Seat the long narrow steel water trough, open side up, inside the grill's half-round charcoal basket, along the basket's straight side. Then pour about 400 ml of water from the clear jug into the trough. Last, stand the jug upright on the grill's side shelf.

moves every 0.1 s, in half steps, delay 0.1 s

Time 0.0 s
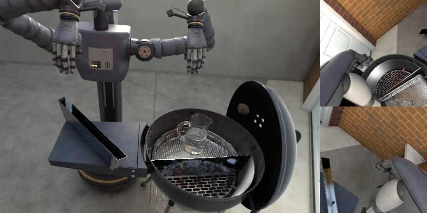C537 R433588422500600500505500400096t515488623i521606624m504606625r487607622l472604602e354562458 L537593454500600500495500600096t515512623i521394624m504394625r487393622l472396602e569596530

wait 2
R500498500 L500498500
R500490500e500492500 L500490500e500492500
R500478500e500478500 L500478500e500478500
R500464502e500464500 L500464502e500464500
R498454502e500456502 L498452502e498454502
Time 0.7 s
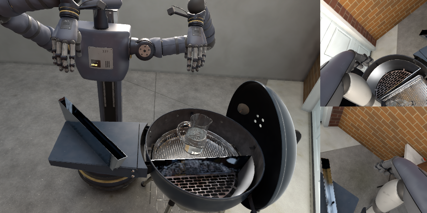C537 R433584422500600500505500400096t515488623i521606624m504606625r487607622l472604602e354557459 L537590453500600500495500600096t515512623i521394624m504394625r487393622l472396602e569591530

R498450500e502456502 L498450500e498450502
R500454500e502458500 L500454500e498454502
R500458500e500460500 L500460500e500460500
R500462500e500462500 L500462500e500462500
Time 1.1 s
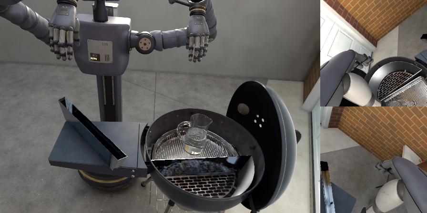C537 R433574422500600500505500400096t515488623i521606624m504606625r487607622l472604602e355547459 L537579454500600500495500600096t515512623i521394624m504394625r487393622l472396602e568581530

R500464500e500462500 L500464500e500464500
R500462500e500462500 L500460500e500462500
R500464500e500462500 L500462500e500464500
R498464500e498464500 L500464500e500464500
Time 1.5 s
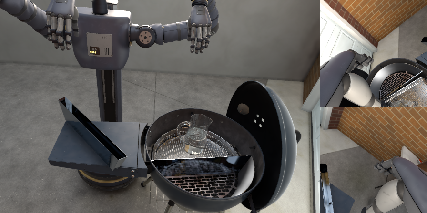C537 R433565422500600500505500400096t515488623i521606624m504606625r487607622l472604602e355539459 L537570454500600500495500600096t515512623i521394624m504394625r487393622l472396602e568572530

R498464500e498464498 L500466500e500466500
R500470500e498464498 L498470500e502472498
R500482502e496474497 L498482500e503484496
hold
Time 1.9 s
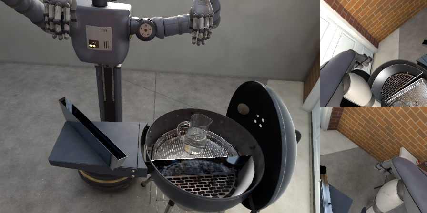C537 R433558422500600500506500400096t515488623i521606624m504606625r487607622l472604602e354532459 L537563453500600500495500600096t515512623i521394624m504394625r487393622l472396602e569566530

hold
hold
R500498500
L500498502
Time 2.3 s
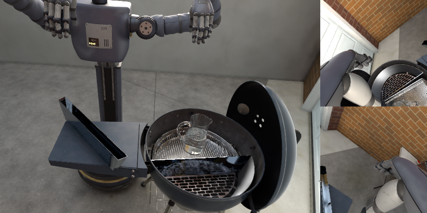C537 R433558422500600500505500400096t515488623i521606624m504606625r487607622l472604602e354532458 L537563453500600500495500600096t515512623i521394624m504394625r487393622l472396602e569566530

hold
Le498492514
Le493478521
Le493476525
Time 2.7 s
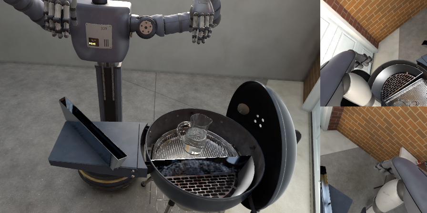C537 R433558422500600500505500400096t515488623i521606624m504606625r487607622l472604602e354532458 L537563453500600500495500600096t515512623i521394624m504394625r487393622l472396602e568564532

Le490474527
Le488472529
Le486468532
Le481462536
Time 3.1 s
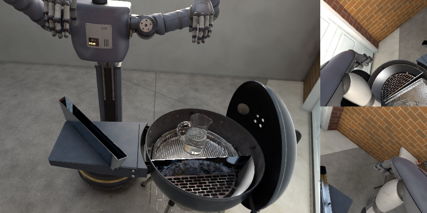C537 R433558422500600500505500400096t515488623i521606624m504606625r487607622l472604602e354532458 L537563454500600500495500600096t515512623i521394624m504394625r487393622l472396602e566558539

L498508500t500493501i500507501m500508500r500508500l500505503e486476528
L492524499500502500500t500489501i500512501m500512500r500512500l500509505e500506512
L488546498t500488501i500513501m500512500r500512500l501509504e513534496
L484572496500504500500t500488500i500511500m500512500r500512500l501510504e519556490
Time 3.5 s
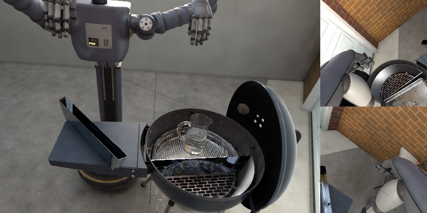C537 R433558422500600500505500400096t515488623i521606624m504606625r487607622l472604602e354532458 L535569453500600500495500600081t515501624i521406626m504405625r488405622l472404607e565558542

L479588493500506500500t500496500i500501500m500501500r500506500l500505502e517558492
L472594494500506500500t501482500i500509500m500505500r500506500l500505502e507538507
L464594495500508500500t500495500i500504500m500505500r500504500l500504501e500514518
L458592495500508500500m500505500r500504500
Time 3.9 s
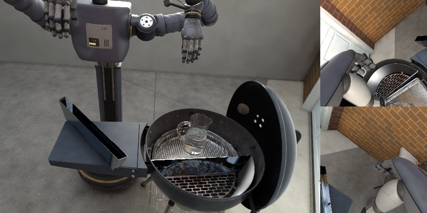C537 R433558422500600500505500400096t515488623i521606624m504606625r487607622l472604602e354532458 L530589452500600500501500600058t516487625i521415626m504412625r488413622l472411609e567567543

L453588492500510500500t500497500i500502500l500502500
L445586487500512500500t500502500i500501500m500502500
L437580486500514500500
L431574485500516500500
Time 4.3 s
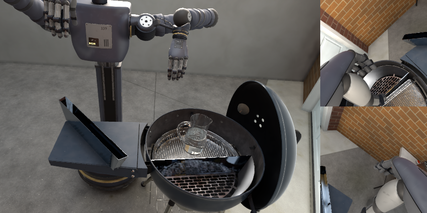C537 R433558422500600500505500400096t515488623i521606624m504606625r487607622l472604602e354532458 L517608449500600500510500600059t515489625i521416626m504415625r488415622l472413609e569571537

L423566484500518500500
L417556483500518500500
L414550481500520500500e487618387
L410544480500520500500
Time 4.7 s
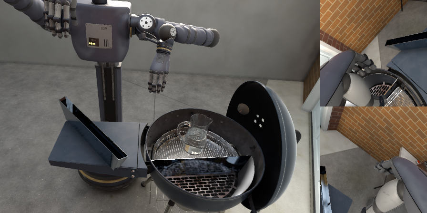C537 R433558422500600500505500400096t515488623i521606624m504606625r487607622l472604602e354532458 L500622445500600501524499597060t515491625i521416626m504416625r488415622l472413609e570593514

L406536482498520500500
L404534481498522500500
L404534481500522500500
L404534481500522500500
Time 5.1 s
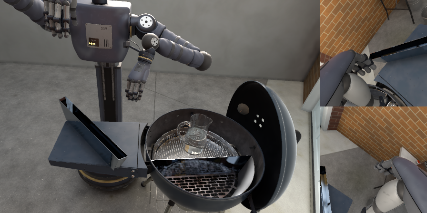C537 R433558422500600500505500400096t515488623i521606624m504606625r487607622l472604602e354532458 L479630441500600500540500592060t515491625i521416626m504416625r488415622l472413609e558612491

L404534479500522500500
L406534480500522500500
L406532482500522502500
L406532482500522502500
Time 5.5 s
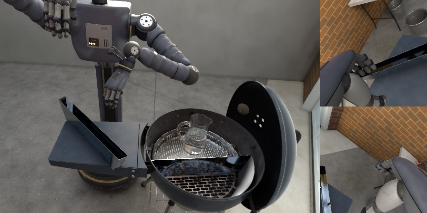C537 R433558422500600500505500400096t515488623i521606624m504606625r487607622l472604602e354532458 L457638436500600501555499584060t515491625i521416626m504416625r488415622l472413609e542622476

L406534482498520500500
L410538482498520500500
L421544484500518502500
L441556488500514502500
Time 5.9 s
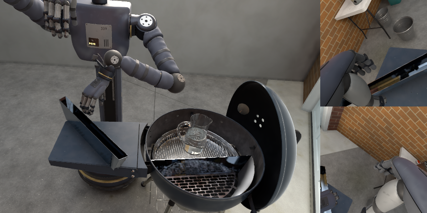C537 R433558422500600500505500400096t515488623i521606624m504606625r487607622l472604602e354532458 L438646432501600500567499574060t515491625i521416626m504416625r488415622l472413609e526628467

L463560493500508502500
L484552498
L496534499
L500516500498500500500
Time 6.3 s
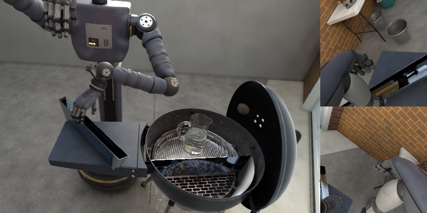C537 R433558422500600500505500400096t515488623i521606624m504606625r487607622l472604602e354532458 L432657431500600500569500572060t515491625i521416626m504416625r488415622l472413609e523633469

hold
hold
R500500500
L504506503t500497500i500501500m500501500r500502500l500502500
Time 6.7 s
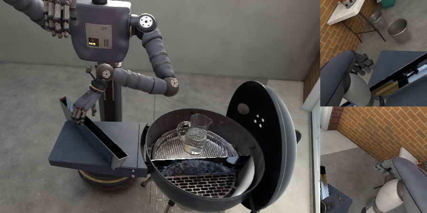C537 R433558422500600500505500400096t515488623i521606624m504606625r487607622l472604602e354532458 L432658430500600500570500572060t515491625i521416626m504416625r488415622l472413609e523633469

L507520507t500486499i500506499m500504499
L507534509t500495500i500502500m500502500
L503540506500502500500t500502500
L502542502i500498500
